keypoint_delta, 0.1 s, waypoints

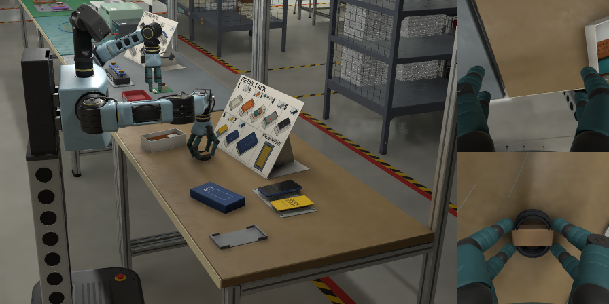R -86 941 2299, 0 100 0, 79 0 62, 45, tips 19 -31 131, 19 31 131, -19 31 131, -19 -31 131. L -303 765 2617, 0 100 0, 22 0 -97, 112, tips 19 66 131, 19 -66 131, -19 -66 131, -19 66 131. Base. Camera 962, 0 38 93, 100 -1 0

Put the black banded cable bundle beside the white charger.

R500499500512500510488501490t500507499i500492499m500489498r500511498 L500500500500500500500500500 B500500500
